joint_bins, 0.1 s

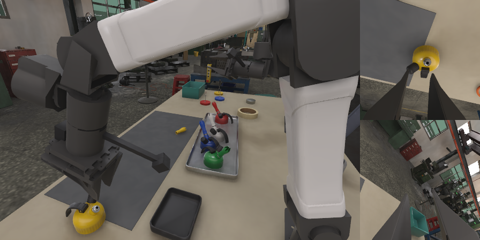R joints 43 -18 147 -39 145 111, 409 -131 264, 98 -21 0, -8 -35 93, 36. L joints -19 16 92 52 85 -7, 430 416 92, 35 3 -94, -18 98 -4, 33. Camera 178 583 363, 41 -81 -43, -89 -46 1

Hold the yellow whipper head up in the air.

128 128 128 128 128 128 123 126 129 128 128 129 131 112
